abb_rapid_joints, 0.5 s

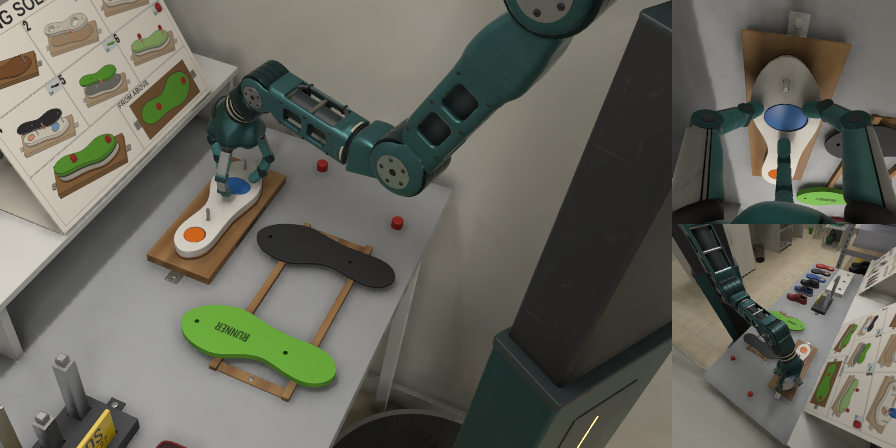R joints -20 17 78 -4 -54 -169, 525 159 57, 1 6 -100, -98 -18 -2, 54, tips 0 -36 153, 29 17 152, -32 19 152. Torso joints 779. Base. Camera -366 593 934, 57 -43 -71, -54 -84 8
MoveAbsJ [-19.6,17.0,78.2,-4.2,-54.4,-168.6], vmax, fine, tool0;
g_MoveTo 54.4;
Set_thumb [0.0,-36.1,152.6];
Set_index [28.7,16.6,152.0];
Set_middle [-32.2,18.6,152.5];
Set_torso [778.7];
Set_base [0.0,0.0,0.0];

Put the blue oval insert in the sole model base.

MoveAbsJ [-20.5,13.6,88.1,-8.8,-57.0,-161.7], vmax, fine, tool0;
g_MoveTo 90.9;
Set_thumb [0.0,-54.5,152.6];
Set_index [49.2,27.9,152.7];
Set_middle [-46.8,27.5,152.5];
Set_base [-0.1,0.0,0.0];
